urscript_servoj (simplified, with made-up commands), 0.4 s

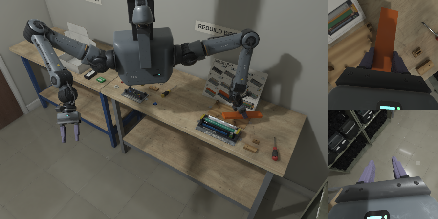R joints 3 128 -12 137 -23 -19 -42, 482 -379 423, 77 0 -64, 1 -100 0, 49. L joints -12 110 -64 120 -22 -36 19, 110 637 101, -3 47 -88, 100 8 0, 50. Torso joints 578. Base. Camera 1318 -37 1316, -74 8 -67, 12 99 -2
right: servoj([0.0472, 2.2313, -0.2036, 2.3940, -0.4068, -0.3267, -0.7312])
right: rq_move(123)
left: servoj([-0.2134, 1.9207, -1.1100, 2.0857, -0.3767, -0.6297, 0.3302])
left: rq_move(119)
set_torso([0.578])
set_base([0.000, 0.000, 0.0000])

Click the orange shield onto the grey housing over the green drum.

left: servoj([-0.3367, 1.8608, -1.1762, 2.2913, 0.1787, -0.9794, -0.3552])
left: rq_move(145)
set_base([0.000, 0.000, 0.0003])
